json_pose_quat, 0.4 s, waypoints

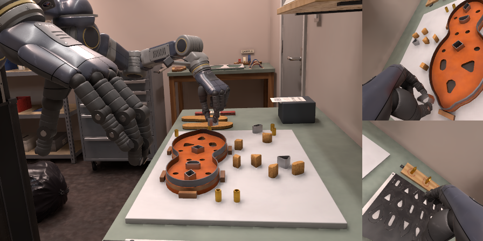R 418 -442 215, 0 0 -100, 100 0 0, 96, tips 15 -12 123, 21 106 124, 4 106 125, -13 107 122, -28 104 102. L 470 225 81, 0 1 -100, -74 67 1, 8, tips 15 -30 125, 16 -61 126, 6 -44 64, -10 -41 57, -22 -41 51. Base. Camera 593 -780 331, -20 95 -24, 98 20 -6
{"right": {"position": [0.418, -0.442, 0.215], "rotation": [0.002, -0.707, -0.707, 0.000], "gripper": 0.096, "thumb": [0.015, -0.012, 0.123], "index": [0.021, 0.106, 0.124], "middle": [0.004, 0.106, 0.125], "ring": [-0.013, 0.107, 0.122], "little": [-0.028, 0.104, 0.102]}, "left": {"position": [0.470, 0.225, 0.081], "rotation": [0.001, 0.406, -0.914, -0.003], "gripper": 0.008, "thumb": [0.015, -0.030, 0.125], "index": [0.016, -0.061, 0.126], "middle": [0.006, -0.044, 0.064], "ring": [-0.010, -0.041, 0.057], "little": [-0.022, -0.041, 0.051]}, "base": [0.000, 0.000, 0.000]}

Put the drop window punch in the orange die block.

{"left": {"position": [0.456, 0.196, 0.080], "rotation": [0.003, 0.674, -0.738, 0.000], "gripper": 0.000, "thumb": [0.016, -0.042, 0.121], "index": [0.018, -0.048, 0.122], "middle": [0.006, -0.044, 0.063], "ring": [-0.010, -0.043, 0.056], "little": [-0.021, -0.041, 0.051]}}
